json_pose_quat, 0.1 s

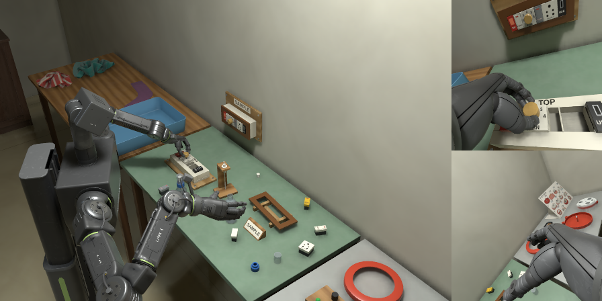R 494 -212 406, 58 72 -37, 75 -65 -9, 81, tips 13 -10 103, 18 89 104, 3 90 105, -11 90 102, -24 88 86. L 376 535 90, 29 -23 -93, -61 -79 0, 19, tips 13 -22 104, 20 -54 106, 5 -55 105, -9 -35 47, -18 -35 43. Base. Camera 365 -1383 1378, 9 83 -56, 99 -13 -4
{"right": {"position": [0.494, -0.212, 0.406], "rotation": [0.265, -0.763, -0.320, -0.495], "gripper": 0.081, "thumb": [0.013, -0.010, 0.103], "index": [0.018, 0.089, 0.104], "middle": [0.003, 0.090, 0.105], "ring": [-0.011, 0.090, 0.102], "little": [-0.024, 0.088, 0.086]}, "left": {"position": [0.376, 0.535, 0.090], "rotation": [0.062, 0.930, -0.317, 0.176], "gripper": 0.019, "thumb": [0.013, -0.022, 0.104], "index": [0.020, -0.054, 0.106], "middle": [0.005, -0.055, 0.105], "ring": [-0.009, -0.035, 0.047], "little": [-0.018, -0.035, 0.043]}, "base": [0.000, 0.000, 0.000]}

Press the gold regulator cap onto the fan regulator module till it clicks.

{"right": {"position": [0.494, -0.212, 0.405]}, "left": {"position": [0.376, 0.535, 0.084], "rotation": [0.062, 0.930, -0.316, 0.176], "gripper": 0.005, "thumb": [0.014, -0.035, 0.101], "index": [0.019, -0.047, 0.104], "middle": [0.005, -0.051, 0.103], "ring": [-0.008, -0.035, 0.048], "little": [-0.018, -0.035, 0.042]}}
